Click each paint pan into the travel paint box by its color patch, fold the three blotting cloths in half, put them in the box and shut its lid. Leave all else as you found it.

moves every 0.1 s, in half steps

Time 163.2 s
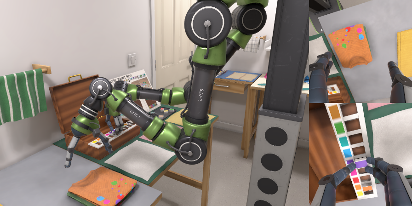C520 R444639529500600500576500435021t500481645i512522646m488517645e543586515 L440614429500600500420500440126t500575645i512426647m488426647e527601423

R503504500
R503504500
R503504500
R503504500
hold
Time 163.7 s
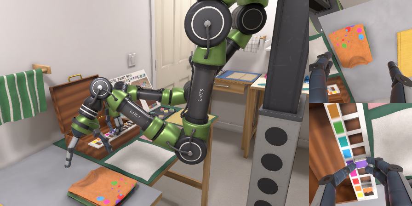C520 R444640529500600500576500435021t500481645i512522646m488517645e543586515 L440614429500600500420500440126t500575645i512426647m488426647e527601423

R503504500
Rt500510497m500498500
R504504502
R504506502t500512496i500483494m500497499
R504508502t500513495i500482493m500495498
R503510500t500515494i500481492m500494498
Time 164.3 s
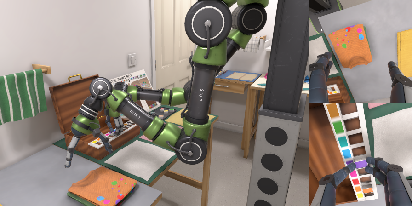C520 R444641529500600500576500435021t500481645i512522646m488517645e543586515 L440614429500600500420500440126t500575645i512426647m488426647e527601423

R503510500
R504512502i500481493
R504512502
R504514502
R504516502
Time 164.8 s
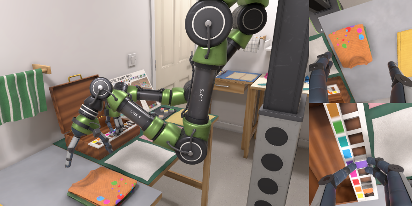C520 R443641529500600500576500435020t500482644i512522645m488516645e543586515 L440614429500600500420500440126t500575645i512426647m488426647e527601423

hold
Ri500482494
R506518500
hold
R501500501t500515494i500484496m500491497
R503500500
hold
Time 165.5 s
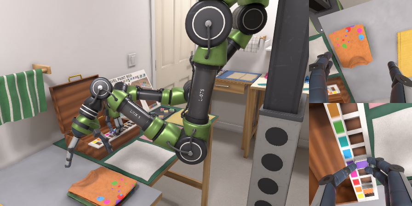C520 R443641529500600500576500435020t500483644i512523646m488516645e543585515 L440614429500600500420500440126t500575645i512426647m488426647e527601423

hold
hold
hold
R506502500t500512496i500486497m500493498
Rt500505498i500495499m500497499
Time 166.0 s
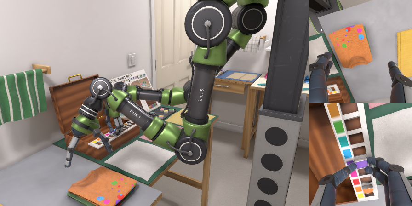C520 R443641529500600500576500435020t500483644i512523646m488516645e543586515 L440614429500600500420500440126t500575645i512426647m488426647e527601423

R506502500t500499500i500501500m500501500
Rt500498500i500502500m500502500
R506502500t500497500i500503500m500503500
Rm500503500
Ri500503500
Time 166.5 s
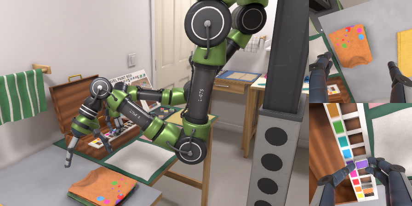C520 R443641529500600500576500435025t500479644i512525646m488518645e543586515 L440614429500600500420500440126t500575645i512426647m488426647e527601423

Rm500503500
Rm500503501
R503494500i500503501m500503501
R506486500m500503501
R506478500i500503501
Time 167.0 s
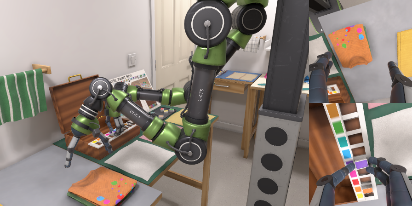C520 R444640529501600500576500435028t500479644i512527646m488520645e544586515 L440614429500600500420500440126t500575645i512426647m488426647e527601423

R508474500i500499500
R507478502i500496500
Rt500498501m500502501
Rt500497501i500498500m500503501
R503498500t500496501
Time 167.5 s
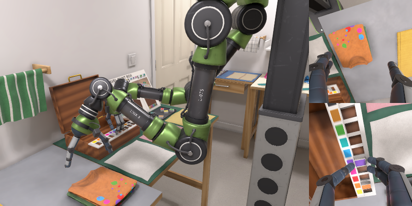C520 R444637529500600500576500435029t500477645i512525646m488522646e544586515 L440614429500600500420500440126t500575645i512426647m488426647e527601423

hold
hold
Rt500507500i500493500m500493500
Rt500511500i500489500m500489500
Rt500511500i500489500m500489500
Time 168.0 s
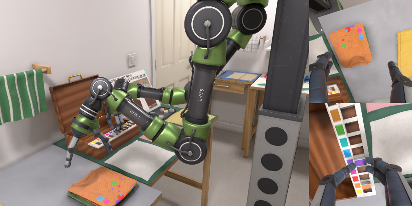C520 R444637529500600500576500435022t500480645i512520646m488519646e544586515 L440614429500600500420500440126t500575645i512426647m488426647e527601423

Rt500501500i500499500m500499500
Rt500506497i500495498m500495498
Rt500502500i500498500m500499500
Rt500507498i500494499m500494499
Rt500511496i500490497m500490497
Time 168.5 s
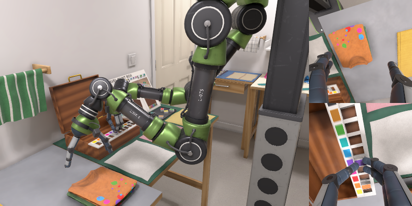C520 R444637529500600500576500435005t500489644i512512646m488511646e544586515 L440614429500600500420500440126t500575645i512426647m488426647e527601423

Rt500499502i500499501m500499501
Rt500499501i500499500m500500501
Rt500504499i500496499m500496499
Rt500498501i500501501m500501501
Rm500502501
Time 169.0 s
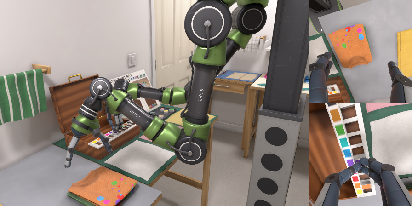C520 R444637529500600500576500435000t500492644i512508645m488507645e544586515 L440614429500600500420500440126t500575645i512426647m488426647e527601423

hold
hold
hold
R503502500
R503504500
R503506500
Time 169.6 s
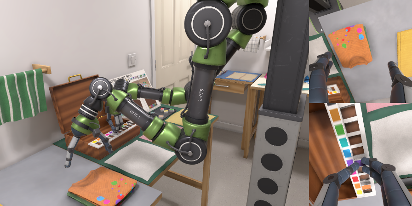C520 R444637529500600500576500435004t500489645i512510646m488510647e544586515 L440614429500600500420500440126t500575645i512426647m488426647e527601423

R503506500
R501506501
R503508500
R503510500
R503514500t500499501
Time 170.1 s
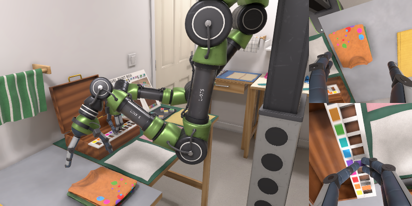C520 R444638529500600500576500435004t500489645i512510646m488510646e544586515 L440614429500600500420500440126t500575645i512426647m488426647e527601423

R503516500
R504518502
R504520502i500501501
R503520500
R503524500
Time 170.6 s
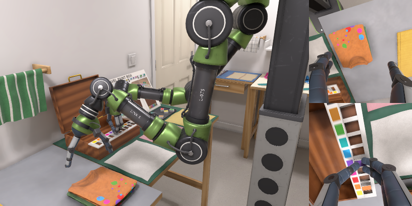C520 R444638529500600500576500435004t500489645i512511646m488511646e544586515 L440614429500600500420500440126t500575645i512426647m488426647e527601423

R500500500500500500500
R501500501t500498501m500500501
hold
hold
Rt500498501m500499500
